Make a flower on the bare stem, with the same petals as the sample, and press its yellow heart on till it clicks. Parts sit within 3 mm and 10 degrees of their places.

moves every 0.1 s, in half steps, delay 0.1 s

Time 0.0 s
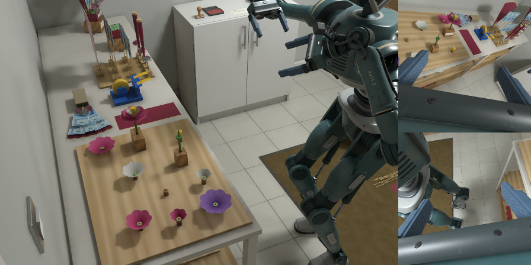C538 R564660602532564430411496455110e576669693 L555641514420545540530473591110e623670446

hold
B503501503
B511505511
B522510522
B534516533
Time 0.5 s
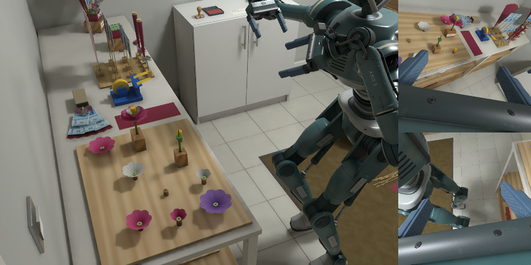C538 R560660597534564431412495452110e568669689 L554640509418545537527473592110e623670443

B543521543
B549524550
B555527556
B558528558
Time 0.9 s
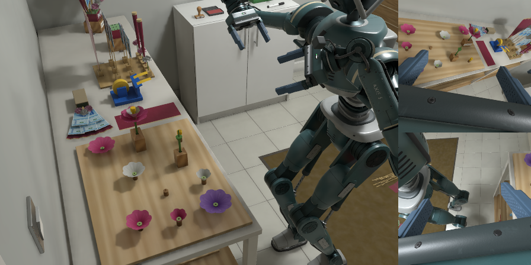C538 R539660571544564437420496440110e534669663 L546640483414545525514473595110e624670428

B558529559
B556528557
B552526553
B546523548
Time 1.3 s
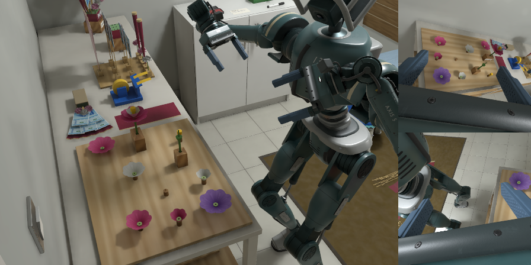C538 R519660537555564445432496427110e499669627 L541641451411545510497473596110e628670411

B539519540
B530514531
B519509520
B508504509
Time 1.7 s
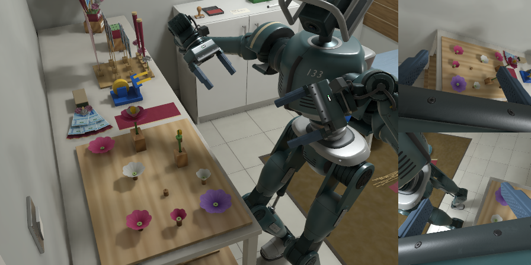C538 R511660516560564451439496421110e482669604 L542641433411545501488473595110e632670401

hold
hold
hold
hold
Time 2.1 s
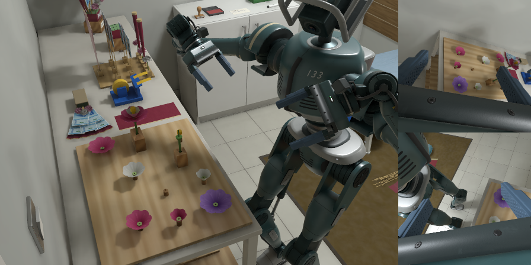C538 R512660516560564451439496421110e482669604 L542640433411545501488473595110e632670401

hold
hold
hold
R500508500e500508500 L500508500e500508500
R500522500e500522500 L500524500e500522500
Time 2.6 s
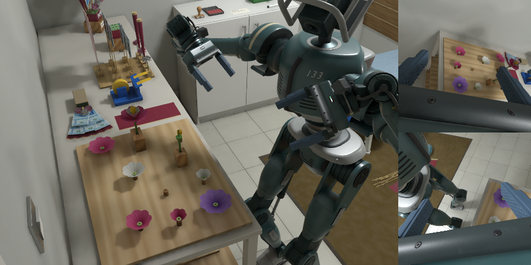C538 R512661516560564451439496421110e482670604 L542641433411545501488473595110e632671401

R500538500e500538500 L500540500e500538500
R500550500e502548500 L500550500e502548500
R500556500e503550505 L500554500e507552504
R500548500e501544502 L500548500e505546503
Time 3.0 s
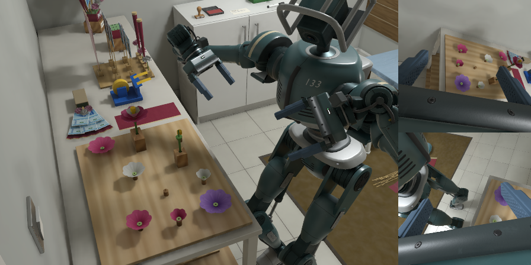C538 R512671516560564451440496420110e483679604 L542652433411545501488473595110e633681402

R500538500e500538500 L500540500e502538500
R500538500e500538500 L500538498e500538500
R500538500e500538500 L500536498e498538500
R500526500e497534495 L500526500e491530496
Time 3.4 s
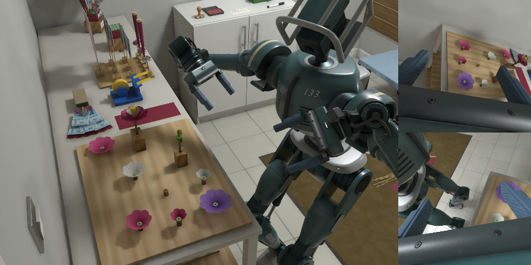C538 R512680516560564451439496421110e483688604 L542660433411545501488473595110e633689402

Le491514496
hold
R500500500
hold
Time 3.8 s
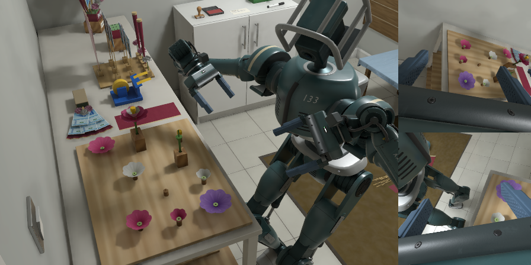C538 R512681516560564451439496421110e482690603 L542661433411545501488473595110e632691401

hold
hold
R500502500502502500500
R497506497508508500500
R492512492516516500500
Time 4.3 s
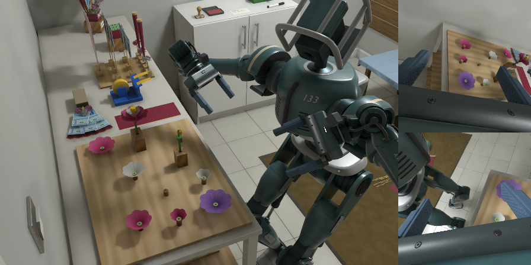C538 R511681516559564451438497421110e482689603 L542661433411545501488473595110e632691401

R488518491525522500500e495476495
R484522490531530499500e496466499
R478524491534540502500e497460497
R471526491538548503500e496458499
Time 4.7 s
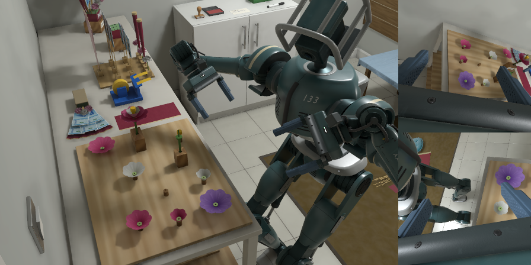C538 R508685514550573454425511435110e481683603 L542661433411545501487473595110e632691401

R464528494540556503500e500456500
R455528498538562505500e502452500
R450528503537570507500e503452503
R445524508533574508500e505454503
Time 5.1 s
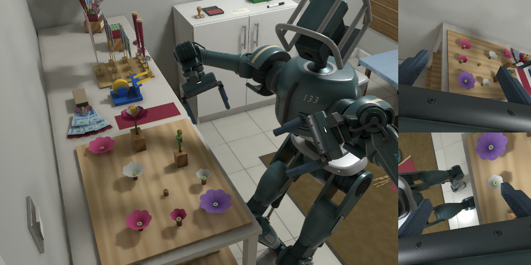C538 R500691513529587461405522478110e481673603 L542661433411545501487473595110e632691401

R440518512528576511500e508454508
R436512518524578512500e511452507
R437508522517576514500e514454510
R441504525511572515500e516458512
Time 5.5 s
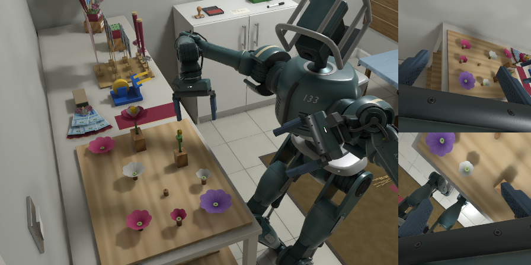C538 R487695516502596471408513536110e483663604 L542661433411545501487473595110e632691401

R445500526507566514500e516464512
R451496525504558511500e514470510
R457496525502550511500e512476509
R466496521500540510500e511480507
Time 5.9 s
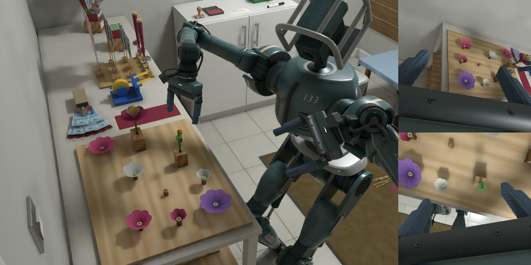C538 R475695522481596479434503575110e487657607 L542661433411545501487473595110e632691401

R478496515500528508500e509484506
R488496509499516504500
hold
R498500500
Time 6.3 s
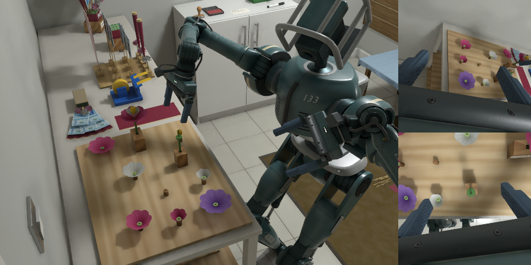C538 R471694525473595483449500586110e488655608 L542661433411545501487473595110e632691401

hold
hold
R488498505
R475496511
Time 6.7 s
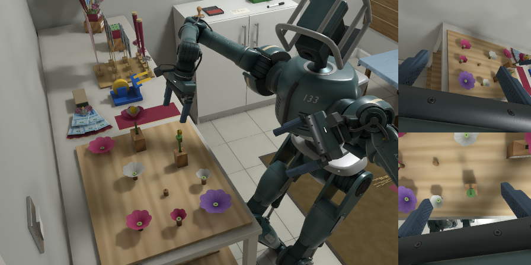C538 R470694525473595483448500586110e488655608 L542661433411545501488473595110e632691401

R450494519
R426494526
R408498534
R401504536
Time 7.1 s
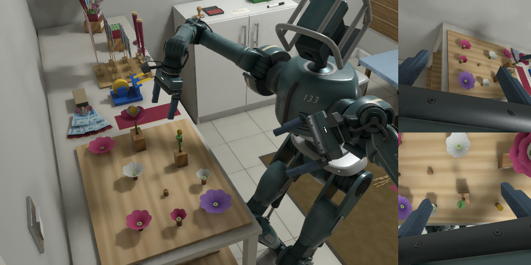C538 R455693530473595483448500586110e488658610 L542661433411545501488473595110e632691401

R399512536
R399518536e497506497
R399524536
R402528534
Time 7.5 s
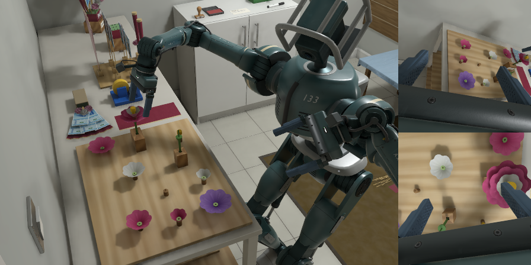C538 R434697538474595483448501586110e487660609 L542661433411545501488473595110e632691401

R404538533
R406544531
R411552530
R415560527
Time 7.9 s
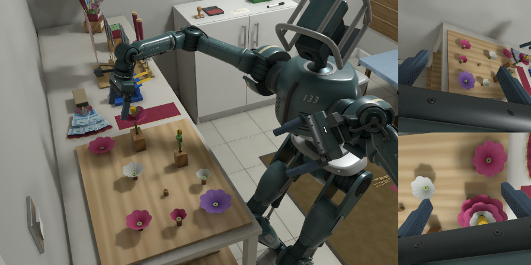C538 R414706545474595484448500586110e483663604 L542661433411545501487473595110e632691401

R422570525
R429578520
R441586517
R452592513
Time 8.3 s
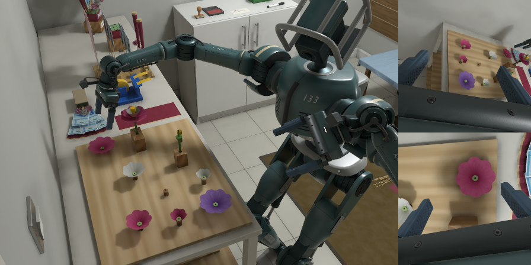C538 R399723551474595484448500586110e479670596 L542661433411545501487473595110e632691401

R467588509
R479578503
R489556502
R496532499
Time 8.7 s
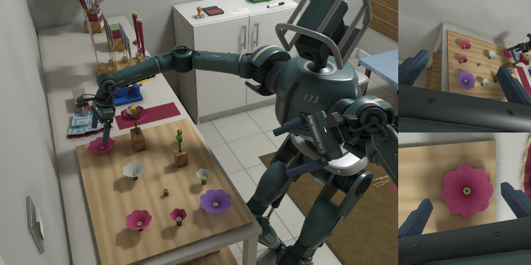C538 R393739552473595484448500585110e477677590 L542661433411545501487473595110e632691401

R498514500
hold
hold
hold
R502510499
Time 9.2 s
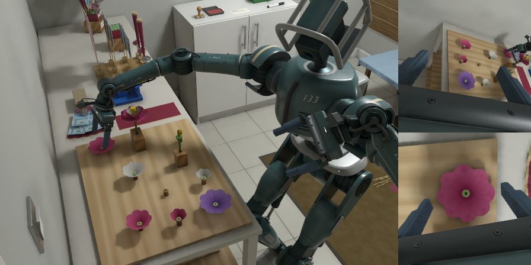C538 R393741552473595484448500585110e477678590 L542661433411545501488473595110e632691401

R502520499
R500528498
R500526498
R500524498
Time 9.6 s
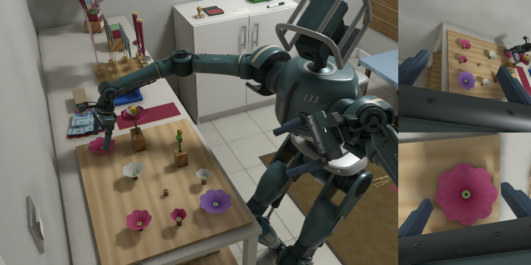C538 R394746552473595484448500586110e477681589 L542661433411545501488473595110e632691401

R500522500
R500518500
R500512500
R500506500
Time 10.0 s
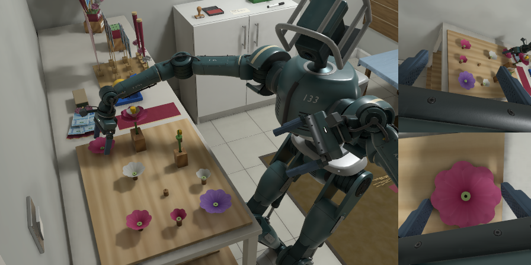C538 R394750552473595484448500585110e476682589 L542661433411545501488473595110e632691401

hold
hold
R500500500500500500497
hold
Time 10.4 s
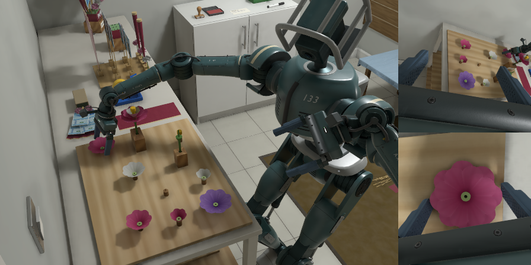C538 R394750552473595484448500585107e476682589 L542661433411545501488473595110e632691401

hold
R500500500500500500497
hold
hold
hold
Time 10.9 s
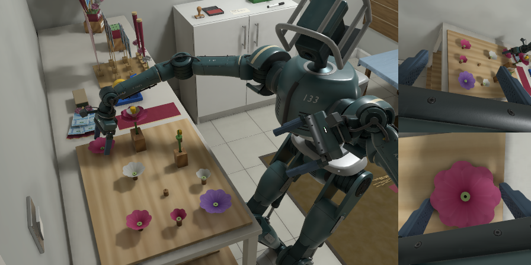C538 R394750552473595484448500585104e476682589 L542661433411545501488473595110e632691401

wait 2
R500500500500500500497
R500500502500500500509
hold
R500500500500500500497
hold
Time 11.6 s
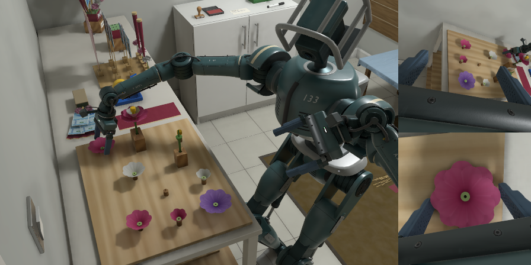C538 R394750552473595484448500585103e477682589 L542661433411545501488473595110e632691401

hold
hold
hold
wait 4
R500492500
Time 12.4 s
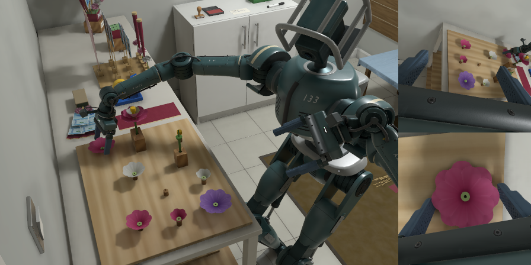C538 R394750552473595484448500585100e476682589 L542661433411545501488473595110e632691401

R498480500e500484500
R494458501
R488438497
R489418493
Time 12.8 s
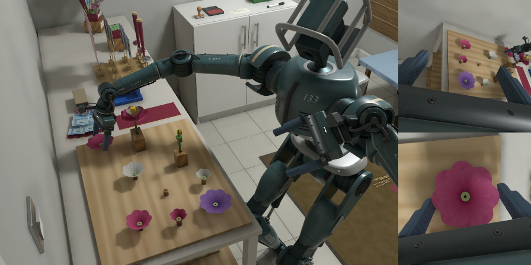C538 R392742552473595484448500585100e476678588 L542661433411545501488473595110e633691401

R496404489
R511402486
R527406482
R548416480
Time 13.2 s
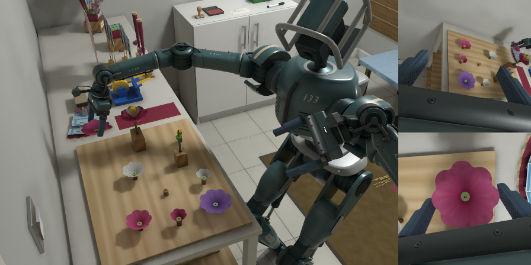C538 R394721549473595484448500585100e477669589 L542661433411545501488473595110e633691401

R565426478
R580442476
R588454474
R595466473e525482549
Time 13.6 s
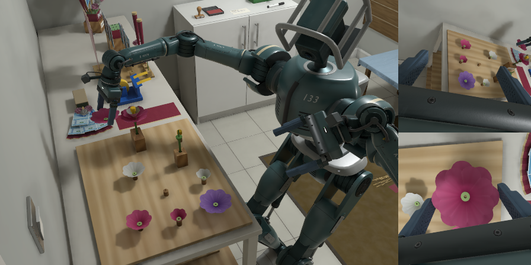C538 R410708543472595484448500586100e482663601 L542661433411545501488473595110e633691401

R599474472
R603484473
R603490473
R602496475
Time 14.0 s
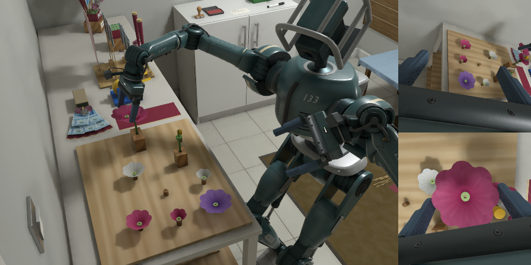C538 R432703538472595484448500586100e487662610 L542661433411545501488473595110e633691401

R603500473
R603506473500500498500
R603510473
R599512472e504488501
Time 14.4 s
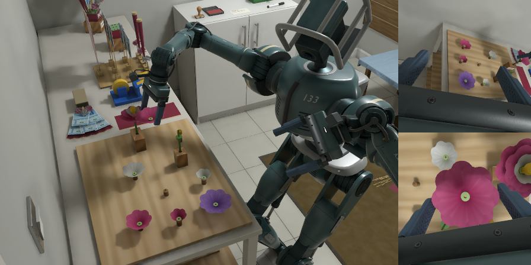C538 R454703532472595484448500586100e489662613 L542661433411545501488473595110e632691401

R592516474
R575516479
R553516484
R531514491
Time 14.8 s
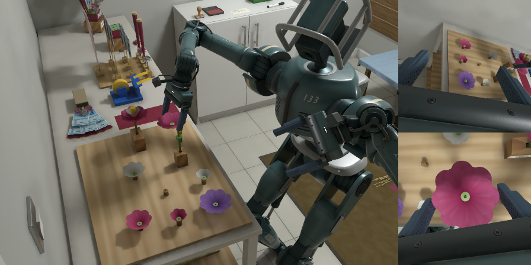C538 R470707528473595484448500586100e488660612 L542661433411545501488473595110e632691401

R514510495
R504506499
hold
hold
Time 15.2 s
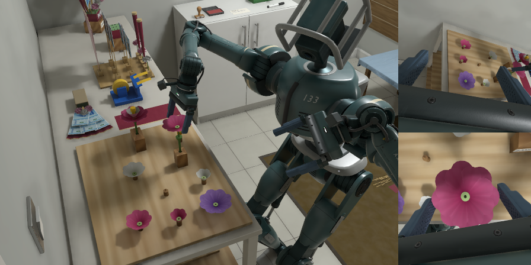C538 R472708527473595483448500586100e488660611 L542661433411545501488473595110e632691401

hold
R502502499
R502504499
R502508499
R502512499
R502516500
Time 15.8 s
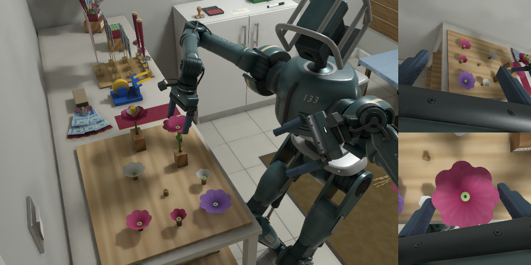C538 R473709527473595484448500586100e488661611 L542661433411545501488473595110e632691401

R500518500
R498522500
R500526500
R500522500
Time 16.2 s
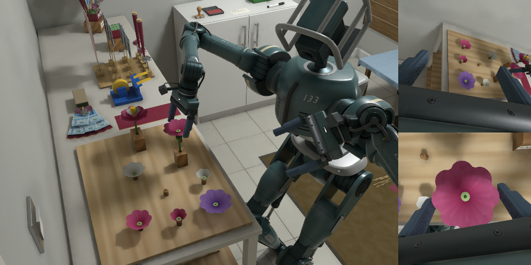C538 R473714527473595484448500586100e487662611 L542661433411545501488473595110e632691401

R500516500
R500510500
hold
hold
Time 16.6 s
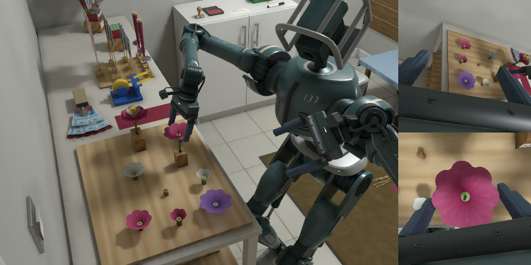C538 R473717527473595483448500586100e487663611 L542661433411545501488473595110e632691401

hold
R500500500500500500510
hold
hold
hold
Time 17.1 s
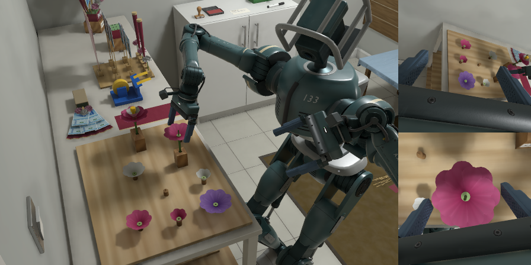C538 R473717527473595483448500586110e487663611 L542661433411545501488473595110e632691401

R500496500
R500490500
R499478498
R497464493
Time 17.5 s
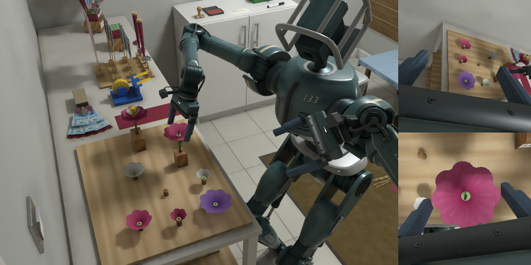C538 R473714527473595483448500586110e487663611 L542661433411545501488473595110e632691401

R493456478
R483450457500498502500e487464458
R474456436500496502500e483458441
R468466418500494502500
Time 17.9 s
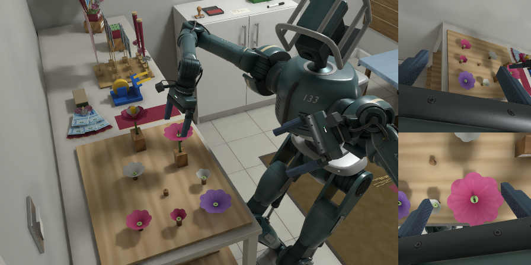C538 R469705518473595483447500585110e485656603 L542661433411545501487473595110e632691401

R464480409500494502500
R463490405498494501500
R463500405498494501477
R461510404498494501500
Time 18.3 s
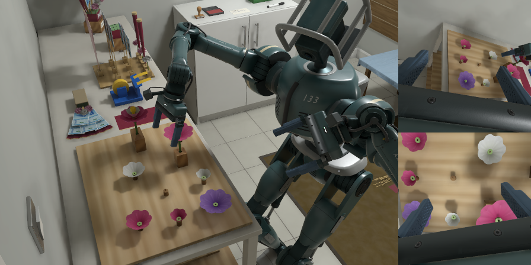C538 R461702498473594481443500582107e480652584 L542661433411545501487473595110e632691401

R461518404498494501500
R463524405498494501500
R464532407497494503500
R463538411497494503500
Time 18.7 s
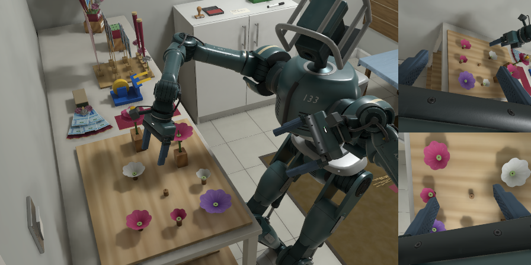C538 R454707478473594479440500580087e479655564 L542661433411545501487473595110e632691401

R463546413e508526412
R466554418500496502500
R470564425499494504500
R472574436497494503500
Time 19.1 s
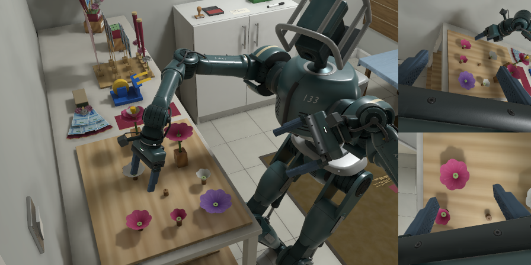C538 R447718460473594478437500577087e481662545 L542661433411545501487473595110e632691401

R477578451498494501500
R484576465
R489560479500498502500
R494540490
